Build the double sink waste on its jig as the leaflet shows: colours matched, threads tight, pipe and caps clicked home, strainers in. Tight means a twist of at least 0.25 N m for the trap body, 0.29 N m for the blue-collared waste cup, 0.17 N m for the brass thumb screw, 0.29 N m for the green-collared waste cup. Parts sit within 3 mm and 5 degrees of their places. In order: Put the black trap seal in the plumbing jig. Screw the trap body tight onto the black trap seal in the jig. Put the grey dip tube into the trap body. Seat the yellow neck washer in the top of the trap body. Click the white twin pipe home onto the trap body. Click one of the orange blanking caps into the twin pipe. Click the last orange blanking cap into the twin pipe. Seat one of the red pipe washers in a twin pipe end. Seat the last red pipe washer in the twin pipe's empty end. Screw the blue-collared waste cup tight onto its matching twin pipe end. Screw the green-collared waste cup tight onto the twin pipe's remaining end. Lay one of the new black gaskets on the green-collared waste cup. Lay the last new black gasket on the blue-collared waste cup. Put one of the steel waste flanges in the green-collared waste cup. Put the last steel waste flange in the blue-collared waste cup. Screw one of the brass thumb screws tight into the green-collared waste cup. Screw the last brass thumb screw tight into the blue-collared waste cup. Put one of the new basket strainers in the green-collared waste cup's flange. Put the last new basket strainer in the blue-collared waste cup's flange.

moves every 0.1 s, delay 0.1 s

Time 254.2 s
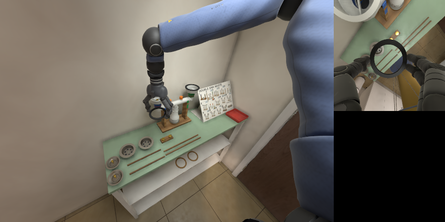C538 R488596378500600500596500471095t500437677i515555678m485556678e590479353 E492538

R498476534501480500500
R497481538501481499500i500499500
R494486542501482499500e479492500
R491491546501484500500e475496503
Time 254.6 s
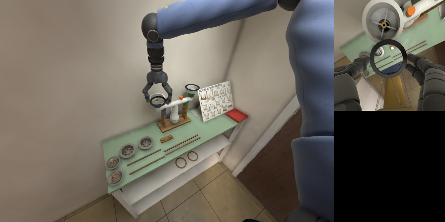C538 R487588395500600499600500500095t500437677i515555678m485556678e584475352 E492538

R490495544501486500500
R492498534501491500500
R495500522501496500500
R497500509
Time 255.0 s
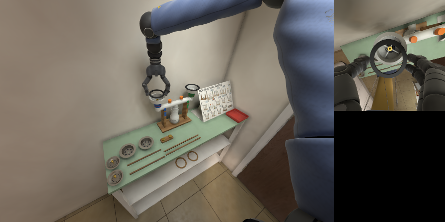C538 R484587411500600499599501515095t500437677i515555678m485556678e576475353 E492538

hold
hold
hold
hold
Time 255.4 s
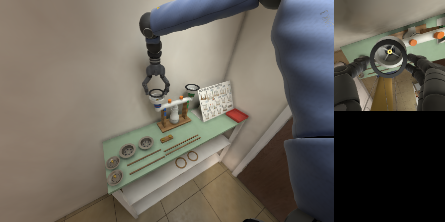C538 R484587412500600500599500515095t500437677i515555678m485556678e575475354 E492538

hold
hold
R499498498
hold
hold
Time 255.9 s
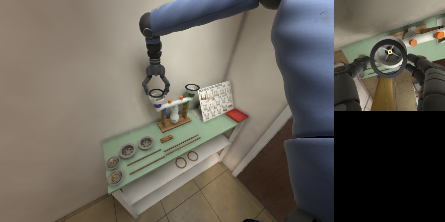C538 R484587411500600500599500515095t500437677i515555678m485556678e575475353 E492538

hold
R500506503502500500500
R501513506503500500500
R501514505503500500500
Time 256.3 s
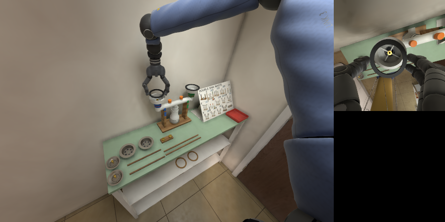C538 R484590413500600502599500515095t500437677i515555678m485556678e576477355 E492538

R500511502
R500506499
hold
hold
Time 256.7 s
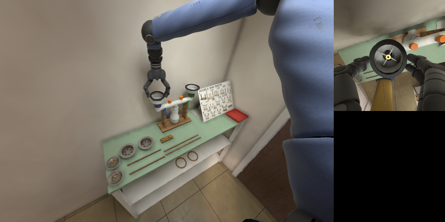C538 R485594414499600503599500515095t500437677i515555678m485556678e576478355 E492538

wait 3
Rt500501500
Rt500499500i500499500m500499500
Rt500498500i500502500m500502500
Rt500497500i500503500m500503500
Rt500496500i500505500m500505500
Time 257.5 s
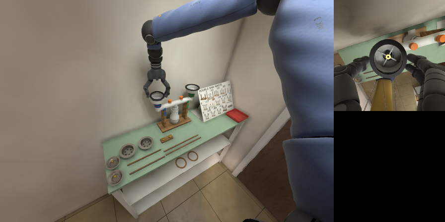C538 R484593414499600503599500515099t500435677i515556678m485557678e576478355 E492538

Rt500493500i500510500m500509500
Rt500491500i500514500m500513500
Rt500494500
hold
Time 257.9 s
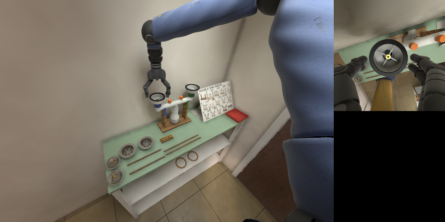C538 R485593414499600503599500515120t500427677i515569678m485569678e576478355 E492538

hold
hold
hold
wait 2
R498490498
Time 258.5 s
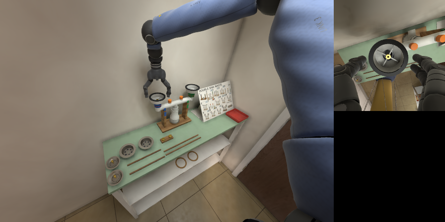C538 R484593414499600503599500515122t500427677i515571678m485571678e576478355 E492538

R498482495500501500500
R495482485500507500500
R493489475499513500500
R491499470499517500500e504502501
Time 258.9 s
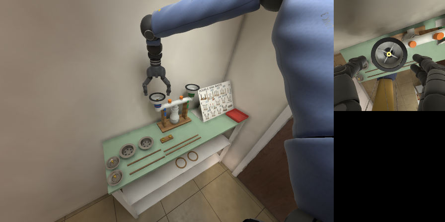C538 R483588410499600503600500508122t500427677i515571678m485571678e577476354 E492538

R489508469499520501500e504508505
R488517470499522501500e502515509
R489525472498525501500e500521513
R488534474498530501500
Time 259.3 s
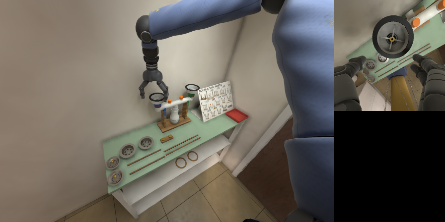C538 R479593397499600502597501477122t500427677i515571678m485571678e578480357 E492538

R486541476498534501500
R486548477498537500500
R485552478498539500500e489541522
R485555479499540500500e488542521
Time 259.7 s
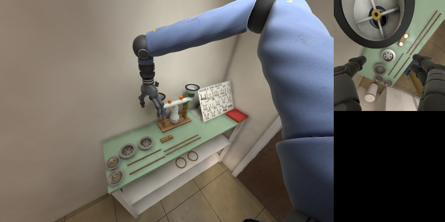C538 R474612387500600500572500431122t500427677i515571678m485571678e575496365 E492538

R484557481499539500500e487547521
R484557482499536500500e486549520
R484558482499532500500e483548517
R485553484500526500500
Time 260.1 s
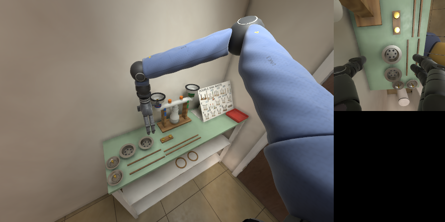C538 R467638379500600498524498403122t500427677i515571678m485571678e567515374 E492538

R487546486500520500500
R490534489500512501500
R493524492500506501500
R496512496
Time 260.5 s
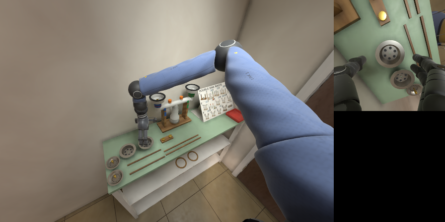C538 R463656374500600498498498400122t500427677i515571678m485571678e562529377 E492538

hold
R499499499
hold
hold
hold
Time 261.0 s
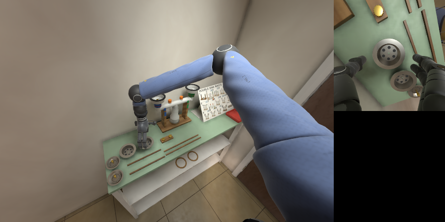C538 R462658374499600498497498400122t500427677i515571678m485571678e562530377 E492538

hold
R499508499
R500518499500500499500e494511502
R500523499
R499520499
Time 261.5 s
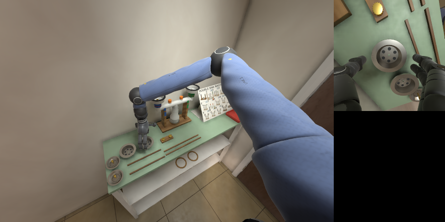C538 R462665374500600498497498400122t500427677i515571678m485571678e560533378 E492538

R499516498
R499512499
hold
R499501499
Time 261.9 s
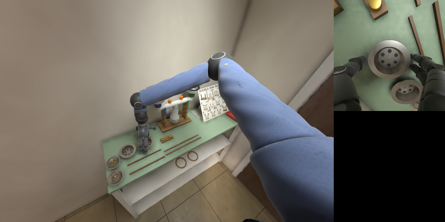C538 R462671374500600498497498400122t500427677i515571678m485571678e559537378 E492538

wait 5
Rt500507500i500495500m500495500
hold
Ri500495500
Rt500502500i500495500m500495500
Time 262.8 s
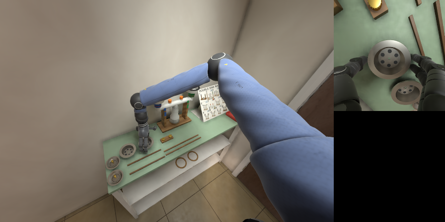C538 R462671374500600498497498400111t500433677i515567678m485567678e559537378 E492538

Ri500495500m500495500
Rt500501500i500495500m500495500
Rt500498500i500494500m500501500
Rt500501500i500499500m500499500
Rt500505500i500497500m500497500
Rt500509501i500496501m500494501
Rt500509501i500495501m500494501
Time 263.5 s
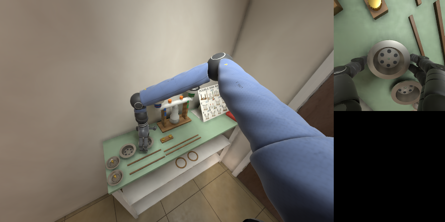C538 R462671374500600498497498400106t500434677i515562678m485563678e559537378 E492538

Rt500510500i500492500m500492500
Rt500509500i500492500
hold
Rt500508500i500493500m500492500
R499494498t500506500i500494500m500493500
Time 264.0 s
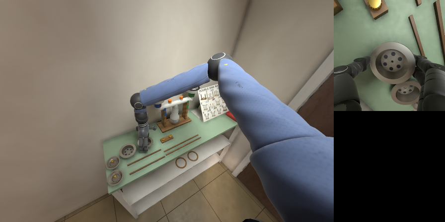C538 R462671374500600498497498400094t500440677i515556678m485557678e559537378 E492538

R499487498t500507500
R503479499500498500500t500509500i500495500m500493500
R508473498500494500500t500510500i500494500m500493500
R518465497500489500500e518471494
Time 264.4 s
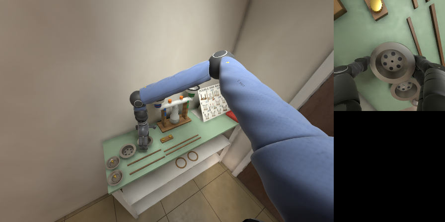C538 R463665374500600498500498400091t500440677i515554678m485555678e563532377 E492538

R531457498500483500500
R540452499500478500500
R546451502500475500500
R548451505500474499500
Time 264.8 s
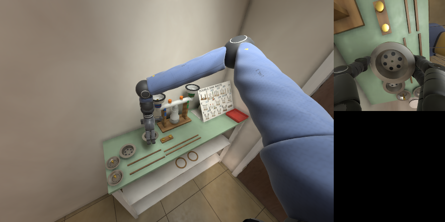C538 R477647373499600499527499404091t500440677i515553678m485555678e580516372 E492538

R548452508500473499500e549464477
R547452512500472499500e548465474
R547453516500471499500e546469473
R547454519500471499500e544473472
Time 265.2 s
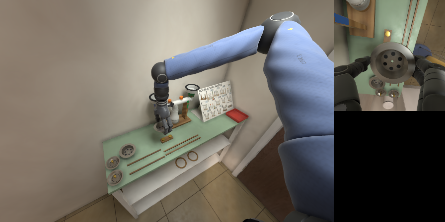C538 R498626378500600500563500422091t500440677i515553678m485555678e601500361 E492538

R546454523500472499500e540475472
R544456527500474499500e533478473
R541458530500475499500e527480475
R539460534500476499500e520483479
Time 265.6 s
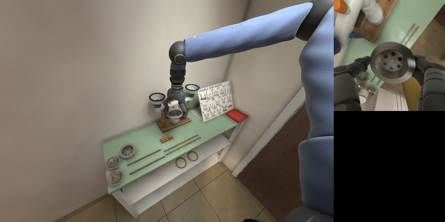C538 R518608389499600500589500454091t500440677i515553678m485555678e616490349 E492538

R537462537501477499500e514485483
R535466540501479499500e507486487
R532470542500481499500e495476487
R530475544501483499500e487475491
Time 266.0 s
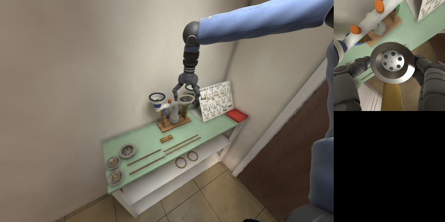C538 R533593406499600499599501487091t500440677i515553678m485555678e619482342 E492538

R527478546501485499500e486485498
R526486544501487499500e486496505
R524494542501490499500
R520501535502493499500
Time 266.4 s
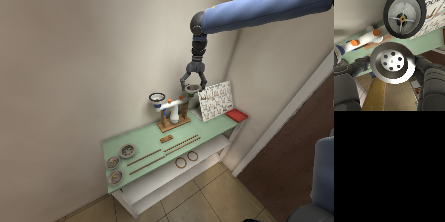C538 R546586426499600499600501509091t500440677i515553678m485555678e614478342 E492538

R515505526502496499500
R510505515501498499500
R503502505
hold
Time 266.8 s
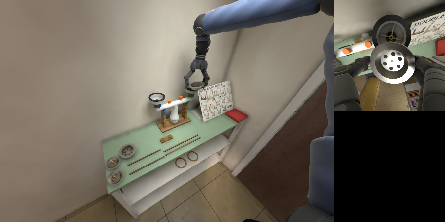C538 R552588436499600499599501515091t500440677i515553678m485555678e612480344 E492538

hold
hold
hold
hold
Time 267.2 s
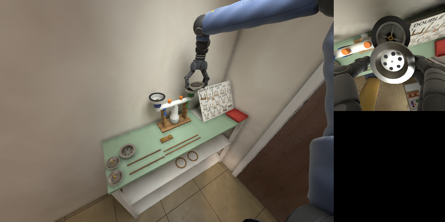C538 R552588436500600500599500514091t500440677i515553678m485555678e612480344 E492538

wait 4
R499497498
hold
hold
hold
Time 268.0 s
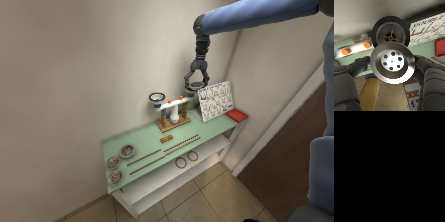C538 R552588436500600500599500514091t500440677i515553678m485555678e612479344 E492538

R505497486
R513496473
R519503467
R520514470
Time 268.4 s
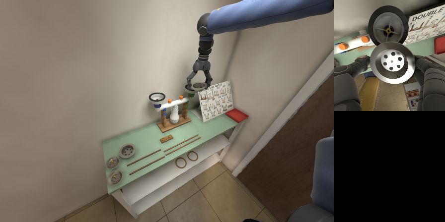C538 R557588427500600501599500514091t500440677i515553678m485555678e621480339 E492538

R519527477e525514493
R517539483e521519498
R516550488e520526504
R516556490e519531507
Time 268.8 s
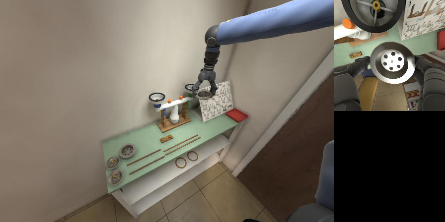C538 R565605420500600500599500514091t500440677i515553678m485555678e631487337 E492538

R516561492e516533509
R515564493
R513564495
R512564496
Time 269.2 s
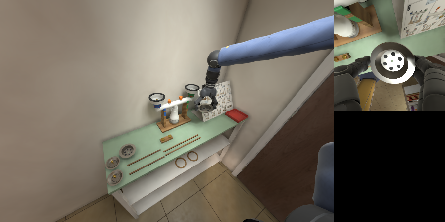C538 R571633417500600499599500515091t500440677i515553678m485555678e637501341 E492538

R512564497e504535513
R511562498e502535513
R508553498e508543510
R505543498e513548506
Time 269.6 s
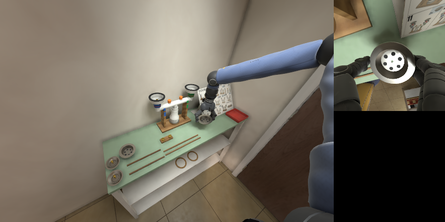C538 R576660416500600499599500515091t500440677i515553678m485555678e639517346 E492538

R503529498e512542503
R501518499e511533500
R499511499e506525501
R499509499e504519501
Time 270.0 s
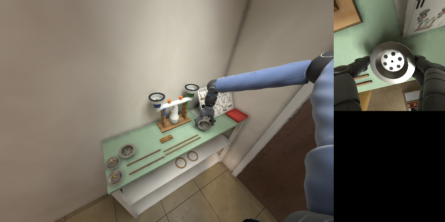C538 R577670416500600500599500514091t500440677i515553678m485555678e643531347 E492538

R499504499e500511502
R499500499e500506501
hold
hold
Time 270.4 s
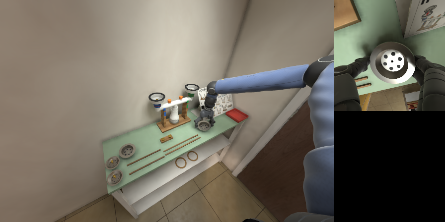C538 R577672416500600500599500514091t500440677i515553678m485555678e643533347 E492538

hold
hold
hold
R500498500
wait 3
Rt500505500i500498500m500497500
Rt500501500i500499500m500499500e502508500
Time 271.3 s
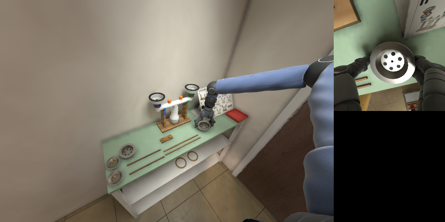C538 R577672416500600500599500514091t500440677i515553678m485555678e643533347 E492538

Rt500498500i500502500m500502500
R500499499t500497500i500503500m500503500
Rt500497500i500504500m500504500
Rt500493500i500510500m500509500
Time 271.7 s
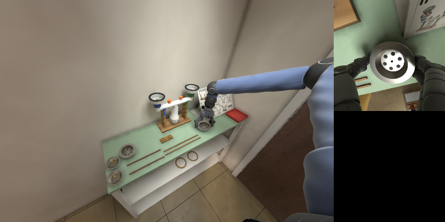C538 R578672416500600500599500514096t500437677i515555678m485557678e644535347 E492538

Rt500487500i500517500m500515500
Rt500491500i500514500m500512500
Rm500507500
hold
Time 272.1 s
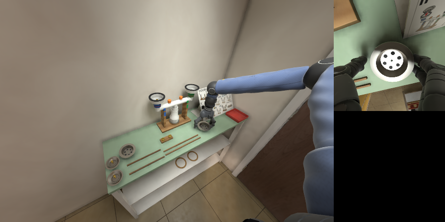C538 R578672416500600500599500514121t500427677i515571678m485571678e644535347 E492538

hold
hold
hold
hold
Re500506501
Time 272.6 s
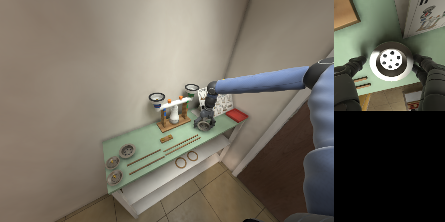C538 R578672416500600500599500514122t500427677i515572678m485572678e644535347 E492538

Re502510500
hold
R500498498
R500497498
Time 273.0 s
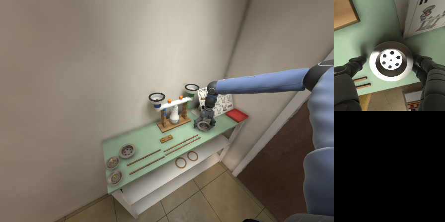C538 R578672416500600500599500514122t500427677i515572678m485572678e645536346 E492538

R501497498
R502497498
R503496498
R503496498
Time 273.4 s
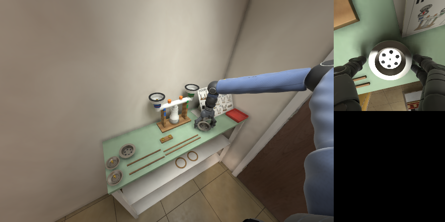C538 R579671416500600500599500514122t500427677i515572678m485572678e646536345 E492538

R502497498
R502497499
R501498499
hold
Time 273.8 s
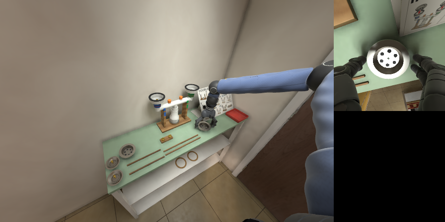C538 R580671416500600500599500514122t500427677i515572678m485572678e647536345 E492538

hold
R499498499
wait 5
R497498499500500498500
R495498499500499497500
hold
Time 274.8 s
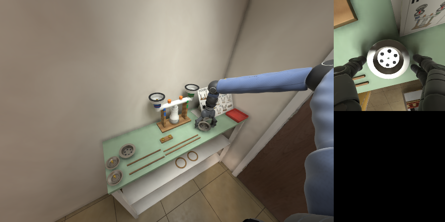C538 R579670416502600500599498515122t500427677i515572678m485572678e645535346 E492538

hold
hold
Rt500506500i500495500m500494500
hold
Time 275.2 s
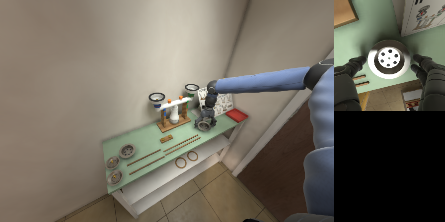C538 R579670416502600500599498515121t500428677i515571678m485571678e645535346 E492538

Ri500495500m500494500
Ri500494500m500494500
Rt500501500i500494500m500494500
Rt500502500i500494500m500494500
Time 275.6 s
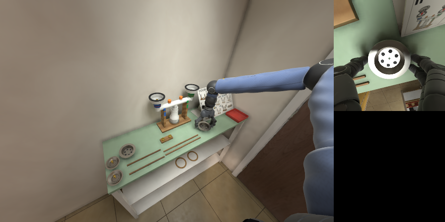C538 R579670416502600500599498515109t500432677i515564678m485564678e645535346 E492538

Rt500498500i500494500m500500501
Rt500501500i500498500m500498500
Rt500506501i500497501m500496501
Rt500510501i500496501m500493501
Ri500495501
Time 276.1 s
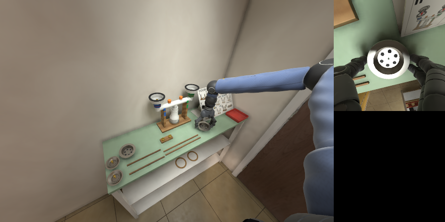C538 R579670416502600500599498515106t500433677i515562678m485562679e645535346 E492538

Rt500510500i500493500m500492500
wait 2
Rm500492500
R499494498
R499487498
R499477499
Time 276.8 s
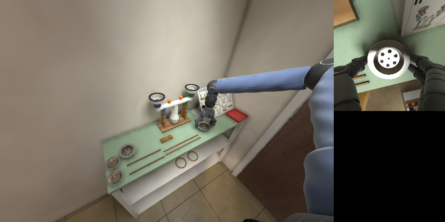C538 R579668416502600500599498515106t500433677i515561678m485562678e645534346 E492538

R498467498
R496455497
R495444496
R493436497500501500500e502473491
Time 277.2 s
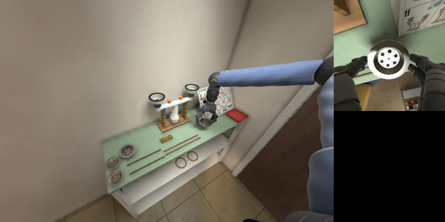C538 R578650415502600501599498515106t500433677i515561678m485562678e648527342 E492538

R492434497e499471492
R491433498499500500500e495472495
R489434500e492472497
R488436502e489472499
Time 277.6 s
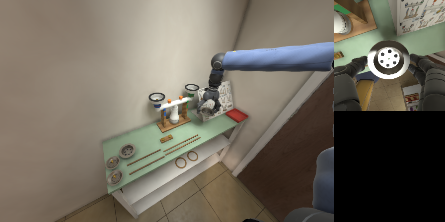C538 R574623415501600501599499515106t500433677i515561678m485562678e647514338 E492538

R487438504499500500500e486472500
R485442507e481467501
R484449509499500500500e473455499
R483456511e467449498
